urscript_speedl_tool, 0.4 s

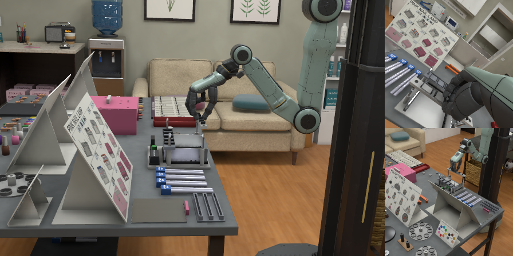R 45 408 1612, -6 100 0, -100 -6 -7, 10, tips 20 42 148, 31 71 150, 8 71 149, -13 52 68. Base. Camera 577, 1 27 96, 100 -4 0

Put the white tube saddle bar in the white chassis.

speedl(in_tool([0.001, -0.005, 0.019, -0.11, -0.14, 0.03]), a=5)
rq_move(255)
set_thumb([0.000, 0.000, 0.000])
set_index([0.000, 0.000, 0.000])
set_middle([0.000, 0.000, 0.000])
set_ring([0.000, 0.000, 0.000])
set_base([0.000, 0.000, 0.000])
